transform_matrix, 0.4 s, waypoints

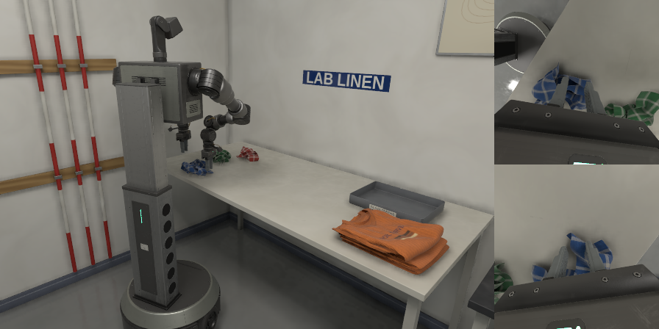R 404 -35 36, 1 0 -100, -100 -9 -1, 34. L 435 167 118, 1 0 -100, 99 10 1, 31. Base. Camera -1297 -1079 736, 86 40 -32, 42 -91 1
right matrix: 0.093 -0.996 0.006 0.404 -0.996 -0.093 -0.001 -0.035 0.002 -0.006 -1.000 0.036; gripper: 0.034
left matrix: -0.101 0.995 0.006 0.435 0.995 0.101 0.000 0.167 0.000 0.006 -1.000 0.118; gripper: 0.031
base: 0.000 0.000 0.000

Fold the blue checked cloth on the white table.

right matrix: 0.070 -0.998 0.001 0.404 -0.998 -0.070 0.000 -0.036 0.000 -0.001 -1.000 0.014
left matrix: -0.108 0.994 0.004 0.435 0.994 0.108 0.001 0.167 0.000 0.004 -1.000 0.117
